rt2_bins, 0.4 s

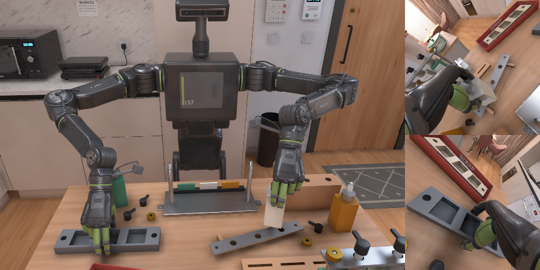R 558 -277 25, -2 0 -100, 100 -1 -2, 80, tips 15 0 125, 23 94 125, 6 95 126, -10 40 66, -21 39 60. L 539 191 140, -1 0 -100, -96 30 1, 44, tips 15 -16 124, 24 -74 125, 7 -75 125, -10 -43 56, -22 -42 50. Base. Camera 1160 -41 664, -88 4 -47, 4 100 0

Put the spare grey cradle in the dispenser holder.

0 128 128 125 128 128 128 44 128 128 128 128 128 128 128 128 128 128 128 128 128 128 128 128 128 128 128 128 128 178 128 128 128 128 128 128 128 128 128 128 128 128 128 128 128 128 128 128
